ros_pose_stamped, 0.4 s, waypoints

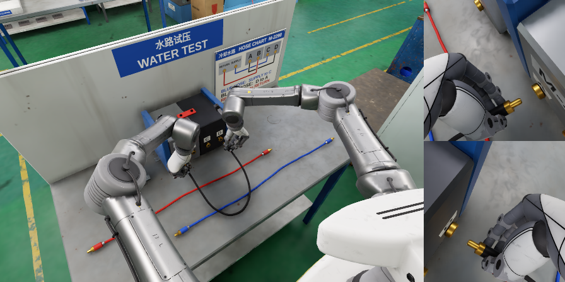R 669 -192 77, 6 42 -91, 0 -91 -42, 12, tips 16 36 134, 26 63 135, 6 64 135, -11 46 60. L 670 21 76, 5 -42 -90, 0 -91 42, 12, tips 16 -37 134, 26 -64 135, 8 -65 134, -11 -46 60. Base. Camera 126 238 876, 57 -36 -74, -54 -84 -1
right_pose: {position: {x: 0.6691, y: -0.1917, z: 0.0768}, orientation: {x: -0.976, y: 0.008, z: -0.027, w: 0.214}}
right_gripper: {position: 0.0117}
right_thumb: {thumb_x: 0.0162, thumb_y: 0.0357, thumb_z: 0.1336}
right_index: {index_x: 0.0260, index_y: 0.0632, index_z: 0.1355}
right_middle: {middle_x: 0.0062, middle_y: 0.0641, middle_z: 0.1345}
right_ring: {ring_x: -0.0107, ring_y: 0.0464, ring_z: 0.0600}
left_pose: {position: {x: 0.6697, y: 0.0215, z: 0.0764}, orientation: {x: 0.976, y: 0.006, z: 0.026, w: 0.217}}
left_gripper: {position: 0.0118}
left_thumb: {thumb_x: 0.0163, thumb_y: -0.0367, thumb_z: 0.1336}
left_index: {index_x: 0.0260, index_y: -0.0642, index_z: 0.1354}
left_middle: {middle_x: 0.0076, middle_y: -0.0652, middle_z: 0.1344}
left_ring: {ring_x: -0.0107, ring_y: -0.0462, ring_z: 0.0601}
base: {forward: 0.0000, left: 0.0000, turn_left: 0.000}

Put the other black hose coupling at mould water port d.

right_pose: {position: {x: 0.6876, y: -0.1935, z: 0.0753}, orientation: {x: -0.976, y: 0.015, z: -0.024, w: 0.217}}
right_gripper: {position: 0.0000}
right_thumb: {thumb_x: 0.0167, thumb_y: 0.0599, thumb_z: 0.1238}
right_index: {index_x: 0.0233, index_y: 0.0501, index_z: 0.1303}
right_middle: {middle_x: 0.0058, middle_y: 0.0532, middle_z: 0.1295}
right_ring: {ring_x: -0.0106, ring_y: 0.0455, ring_z: 0.0606}
left_pose: {position: {x: 0.6874, y: 0.0188, z: 0.0759}, orientation: {x: 0.976, y: 0.023, z: 0.023, w: 0.215}}
left_gripper: {position: 0.0002}
left_thumb: {thumb_x: 0.0173, thumb_y: -0.0597, thumb_z: 0.1253}
left_index: {index_x: 0.0236, index_y: -0.0524, index_z: 0.1303}
left_middle: {middle_x: 0.0065, middle_y: -0.0542, middle_z: 0.1295}
left_ring: {ring_x: -0.0106, ring_y: -0.0454, ring_z: 0.0607}
